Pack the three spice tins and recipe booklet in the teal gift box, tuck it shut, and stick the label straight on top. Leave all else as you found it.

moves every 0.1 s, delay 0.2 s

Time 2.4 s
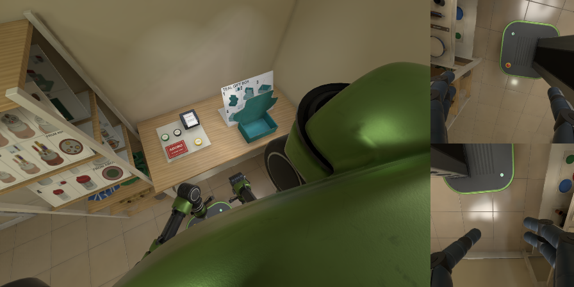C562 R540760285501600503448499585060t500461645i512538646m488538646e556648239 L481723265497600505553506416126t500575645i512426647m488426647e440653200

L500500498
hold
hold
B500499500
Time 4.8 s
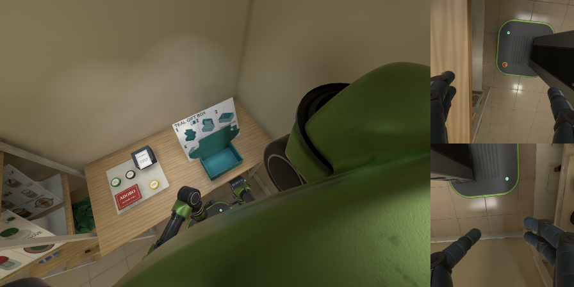C562 R539762280500600500448500586060t500461645i512538646m488538646e557647238 L481723261499600503552503415126t500575645i512426647m488426647e437653196

hold
hold
hold
hold
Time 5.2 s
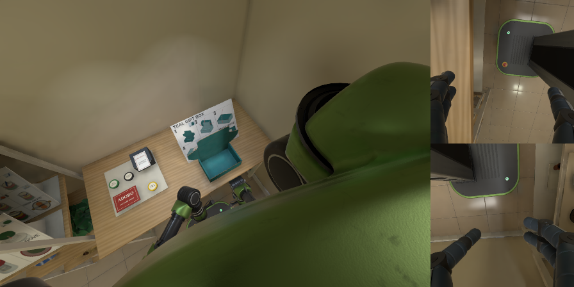C562 R539761280500600500448500586060t500461645i512538646m488538646e558647238 L482723261499600503552504415126t500575645i512426647m488426647e438653197

hold
L480501504504500503500
L457503506507500505500
L439504507509501507500
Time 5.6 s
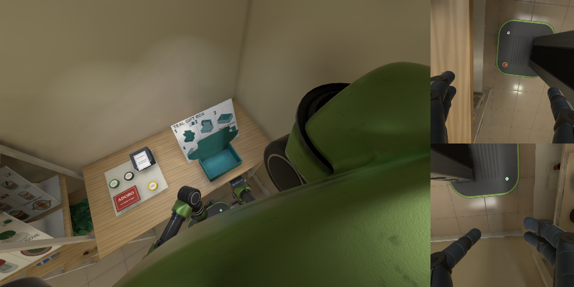C562 R540761281500600500448500586060t500461645i512538646m488538646e558647239 L482723262499600503552504415126t500575645i512426647m488426647e439653198

L434505508509501507500
L433506509508501507500
L433507510507500506500
L434508512506500506500
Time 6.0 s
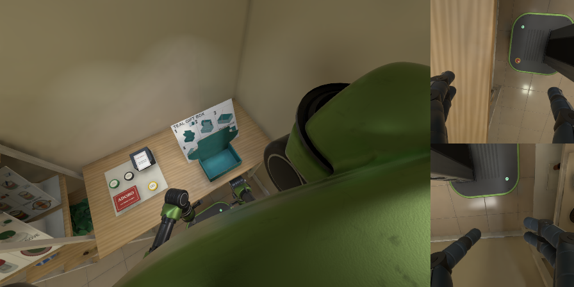C562 R540761281500600500448500586060t500461645i512538646m488538646e558647239 L466724265494599512551513415126t500575645i512426647m488426647e441651191

L434509513505500505500
L434510513504500504500
L433510514503500503500
L433511514502500503500
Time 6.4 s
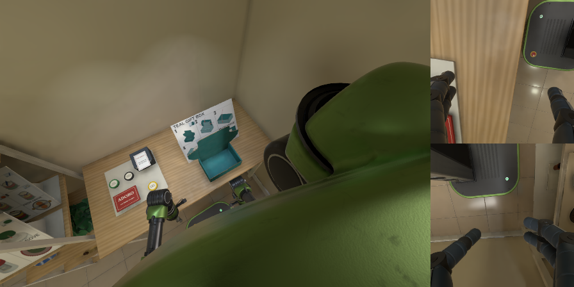C562 R540761281500600500448500586060t500461645i512538646m488538646e558647239 L444727269488598519550522416126t500575645i512426647m488426647e449651189

L433511515
L434510515
L433509515499499501500
L433508514498499500500
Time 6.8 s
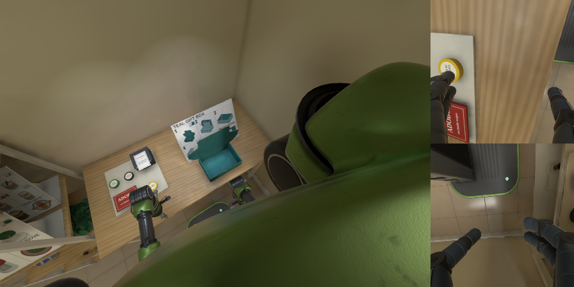C562 R540761281500600500448500586060t500461645i512538646m488538646e558647239 L420731274487597522549526417126t500575645i512426647m488426647e454653199

L432507513497499500500
L432504512496500499500
L432502512495500498500
L432499510493499496500
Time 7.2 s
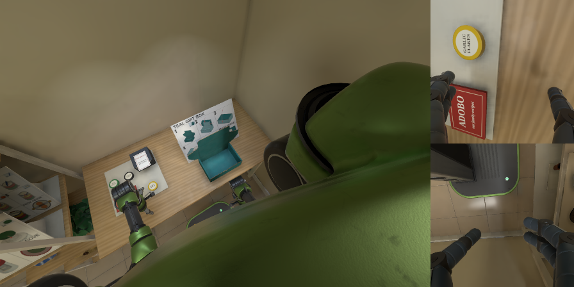C562 R540761281500600500448500586060t500461645i512538646m488538646e558647239 L401733278487597520550524417126t500575645i512426647m488426647e449655213

L433498509491499495500
L440499506488499492500
L451501504486499491500
L469501502488499492500
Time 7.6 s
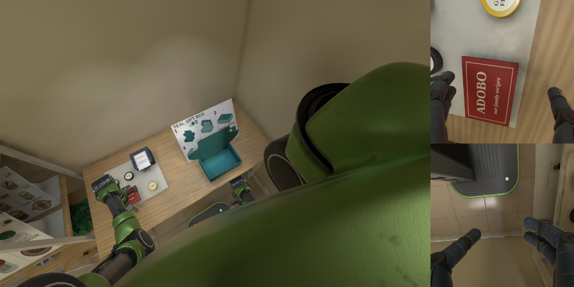C562 R540761281500600500448500586060t500461645i512538646m488538646e558647239 L379734281491599514551516416126t500575645i512426647m488426647e433653230

hold
hold
hold
hold
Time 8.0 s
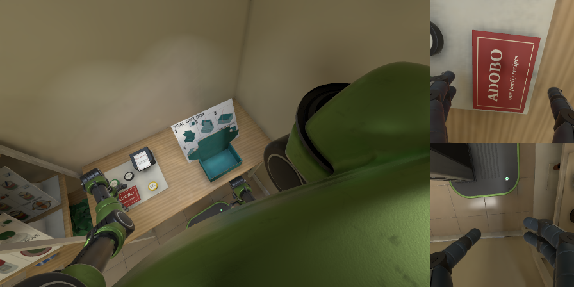C562 R540761280500600500448500586060t500461645i512538646m488538646e559647238 L367735282501600500553500415126t500575645i512426647m488426647e417645243

hold
hold
L501506502t500496500i500504500m500504500
L503512503t500488500i500512500m500512500
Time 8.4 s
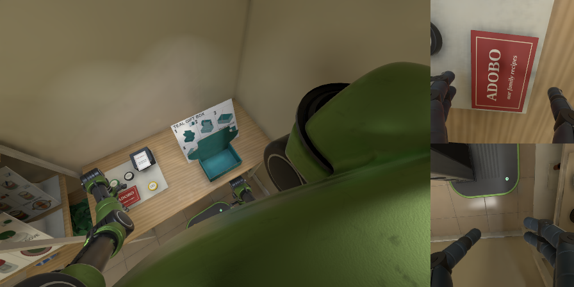C562 R540761281500600500448500586060t500461645i512538646m488538646e558647239 L366735282500600500553500415126t500575645i512426647m488426647e416645244

L504515503t500488500i500512500m500512500
L504514502t500489500i500511500m500511500
L502513501t500489500i500511500m500511500
L501512500t500499500i500501500m500501500
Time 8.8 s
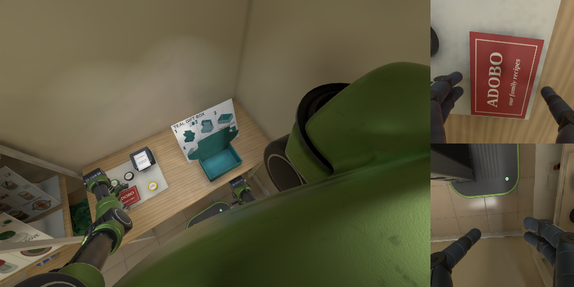C562 R540761281500600500448500586060t500461645i512538646m488538646e559647238 L367738283500600500553500415112t500565646i512436647m488436647e415644246

L501509500t500496500i500503500m500503500
L501505499t500499500i500500499m500501500
Lt500494500i500505500m500505500
Lt500490501i500508501m500508501
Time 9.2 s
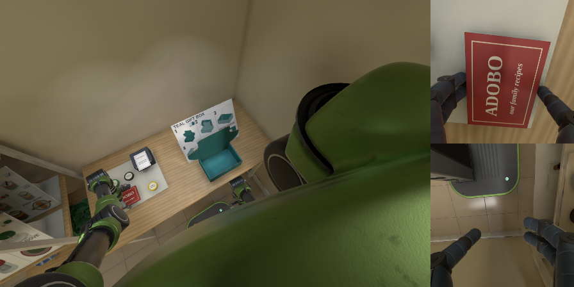C562 R540761281500600500448500586060t500461645i512538646m488538646e559647239 L367742283500600500553500415099t500558646i512443647m488443647e412642248

Lt500488501i500509501m500509501
hold
Lt500488501i500510501m500510501
hold
hold
hold
L501499499
hold
L501499499500501500500
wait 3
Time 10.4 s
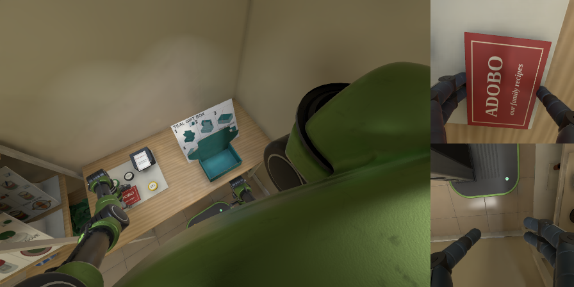C562 R540761281500600500448500586060t500461645i512538646m488538646e559647238 L367742283500600500553500415095t500557646i512445647m488444647e412642248

L501486500500508500500
L502475501500517500500
L502475501500532501500
L503485500500544501500
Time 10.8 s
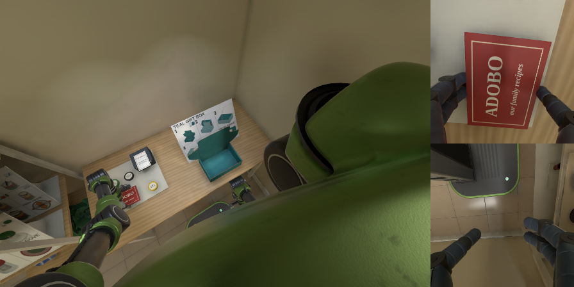C562 R540761280500600500448500586060t500461645i512538646m488538646e559647238 L367741283500600500548500413095t500557646i512445647m488444647e413642248

L502494500500553500500
L501498500499556500500
L501499500499557500500
L504499501499555501500
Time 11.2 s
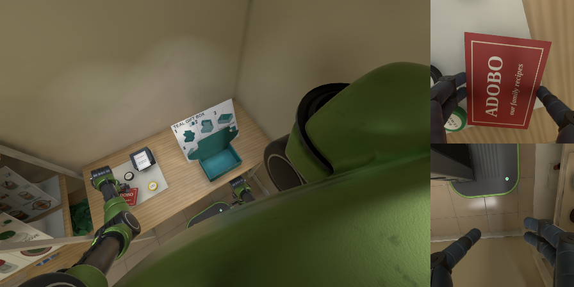C562 R540761281500600500448500586060t500461645i512538646m488538646e558647239 L367736284500600500501500400095t500557646i512445647m488444647e421647243

L518496512500547501500
L535493524500537501500
L552493530500530500500
L562495529500526500500
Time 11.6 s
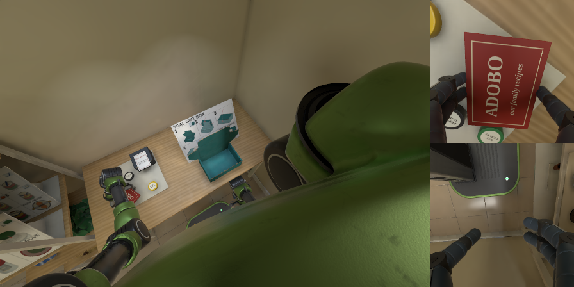C562 R540761281500600500448500586060t500461645i512538646m488538646e559647238 L369735285500600500450500414095t500557646i512445647m488444647e430651237

L568495522500525500500
L570494517501525500500
L571492511501525499500
L571491508501525499500
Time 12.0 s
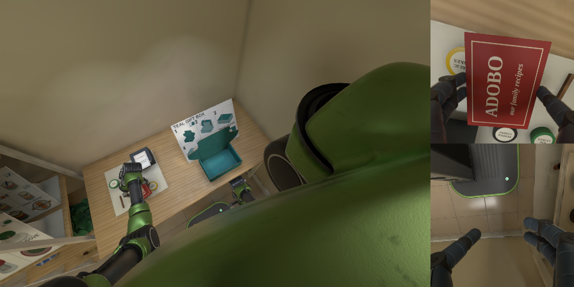C562 R540761280500600500448500586060t500461645i512538646m488538646e558647238 L390733295499600499422499438095t500557646i512445647m488444647e438653233

L571489506500525499500
L571487506500525499500
L571486506500525499500
L570485506500525499500
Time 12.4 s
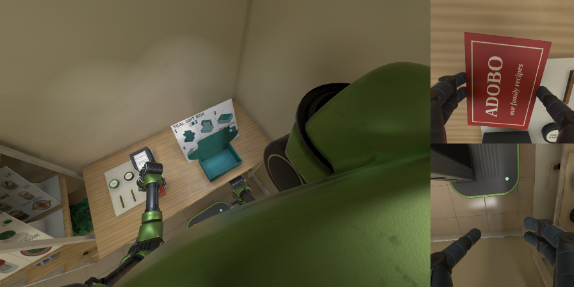C562 R540761281500600500448500586060t500461645i512538646m488538646e558647239 L413730299499600499407499463095t500557646i512445647m488444647e445655224

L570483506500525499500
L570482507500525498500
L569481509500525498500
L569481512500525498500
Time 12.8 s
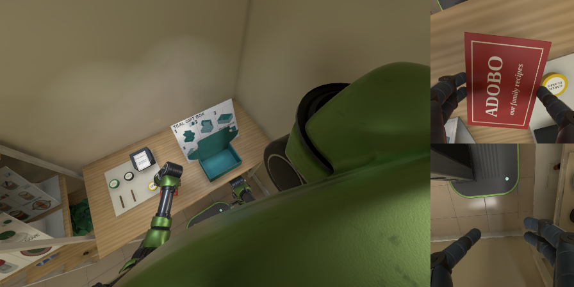C562 R540761281500600500448500586060t500461645i512538646m488538646e558647239 L436725301498600499400498491095t500557646i512445647m488444647e447655218

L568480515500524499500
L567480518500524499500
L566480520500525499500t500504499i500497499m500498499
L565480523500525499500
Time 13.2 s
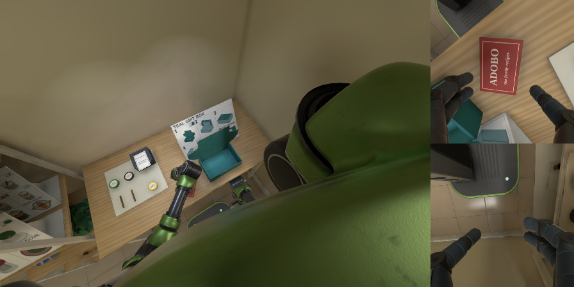C562 R540761281500600500448500586060t500461645i512538646m488538646e558647239 L458719305499600500402499519078t500547647i512452648m488452648e448655220

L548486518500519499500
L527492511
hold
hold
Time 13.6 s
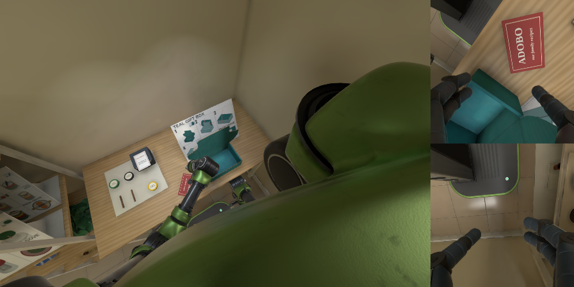C562 R540761281500600500448500586060t500461645i512538646m488538646e558647239 L477713312499600500410499544086t500552646i512449647m488449647e453654227

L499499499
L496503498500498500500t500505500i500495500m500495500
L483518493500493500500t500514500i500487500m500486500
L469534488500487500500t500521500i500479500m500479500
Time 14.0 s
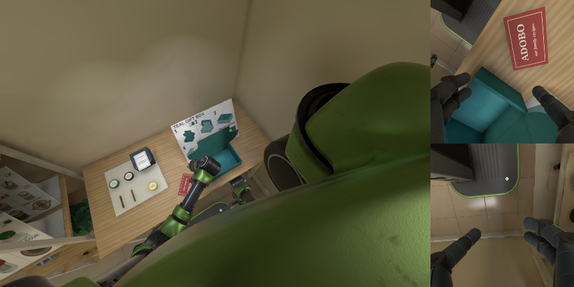C562 R540761281500600500448500586060t500461645i512538646m488538646e558647239 L479713312499600500411500545087t500552646i512448647m488449647e454654229

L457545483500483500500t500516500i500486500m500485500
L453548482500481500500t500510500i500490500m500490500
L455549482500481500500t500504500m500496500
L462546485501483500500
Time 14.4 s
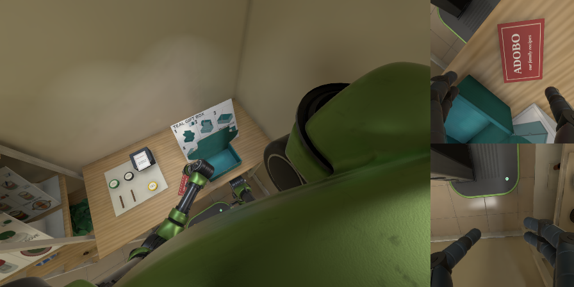C562 R539762281500600500448500586060t500461645i512538646m488538646e558647238 L471722310500600499406500535124t500571646i512430647m488430647e451654226

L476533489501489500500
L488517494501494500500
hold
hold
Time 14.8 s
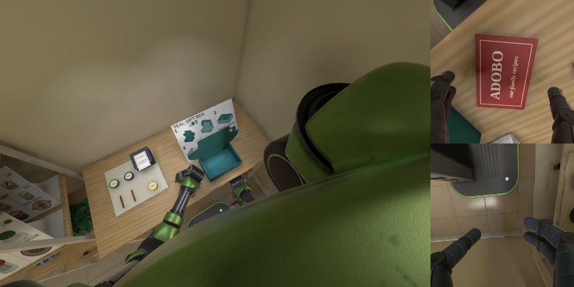C562 R540761281500600500448500586060t500461645i512538646m488538646e558647239 L458737305500600500401500516126t500575646i512426647m488426647e450655224

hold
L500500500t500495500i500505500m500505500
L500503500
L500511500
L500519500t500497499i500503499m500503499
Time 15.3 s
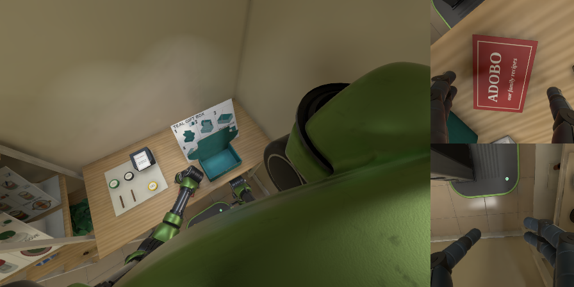C562 R540761281500600500448500586060t500461645i512538646m488538646e558647239 L457738304500600500401500514126t500573646i512429647m488429647e449655224

L500521500t500497501i500502501m500502501
L500519499t500498500i500501500m500501500
L500512499t500497501i500502501m500503501
Lt500500499i500500499m500501499
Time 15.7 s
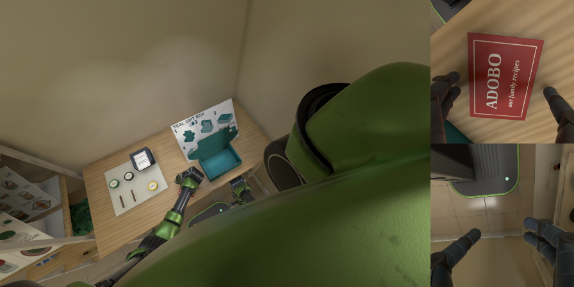C562 R540761281500600500448500586060t500461645i512538646m488538646e558647239 L457744304500600500401500514119t500568646i512433647m488432647e450654226

L500502500t500497500i500502500m500502500
Lt500493501i500505501m500505501
Lt500492502i500507502m500506502
Lt500495501i500505501m500505501
